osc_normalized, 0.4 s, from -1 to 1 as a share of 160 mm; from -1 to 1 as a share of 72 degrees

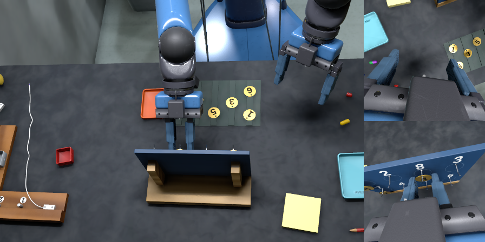R 755 -158 964, 77 -5 -64, -7 -100 0, 29. L 643 106 999, 42 -23 -87, -56 -83 -5, 94. Camera 1127 -4 1883, -43 -15 -89, -1 99 -16

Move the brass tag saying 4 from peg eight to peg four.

[-0.012, 0.002, 0.009, 0.008, 0.076, 0.000, 0.56, 0.000, 0.000, 0.000, 0.000, 0.000, 0.000, -1.00]
